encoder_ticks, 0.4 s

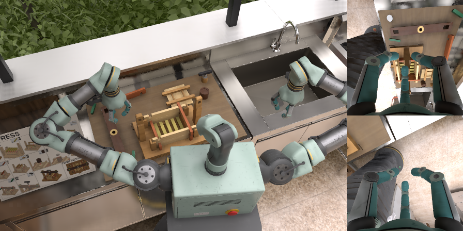R joints 136 71 -111 127 -108 124 -41, 327 -344 306, -1 0 -100, -60 -80 0, 31, tips 0 -24 146, 20 12 146, -20 11 146. L joints 112 68 -86 123 -120 134 51, 360 335 296, 0 1 -100, 73 68 1, 33, tips 0 24 147, 21 -12 147, -21 -13 147. Torso joints 401. Base. Camera -394 163 1352, 57 -4 -82, -7 -100 0
3599,2854,785,3492,822,3461,1580,31,0,-24,146,20,12,146,-20,11,146,3319,2821,1072,3449,686,3573,2632,33,0,24,147,21,-12,147,-21,-13,147,401,0,0,2048

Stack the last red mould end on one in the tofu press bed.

3599,2854,785,3493,822,3461,1580,31,0,-25,146,20,12,146,-21,12,146,3191,2728,1034,3302,615,3413,2574,33,0,25,147,21,-13,147,-21,-13,147,401,0,0,2048
